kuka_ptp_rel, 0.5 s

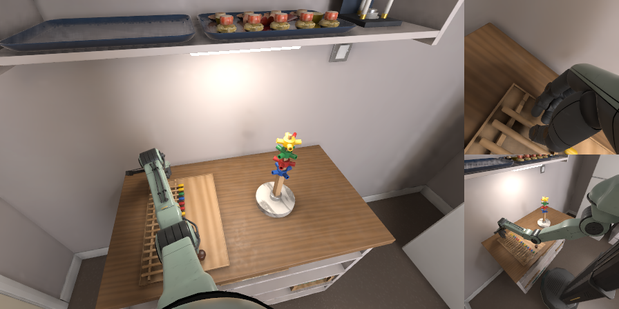R joints -16 42 57 -7 -72 16, 783 197 45, -16 0 -99, 99 1 -16, 13, tips 20 40 149, 31 72 150, 8 72 150, -13 48 80. Torso joints 696. Base. Head -11 43. Camera 111 -16 821, 72 -14 -68, -19 -98 0

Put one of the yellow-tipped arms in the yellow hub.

PTP_REL {A1 0.00, A2 -0.41, A3 -2.00, A4 -0.08, A5 2.77, A6 -0.17}
GRIP(13.3)
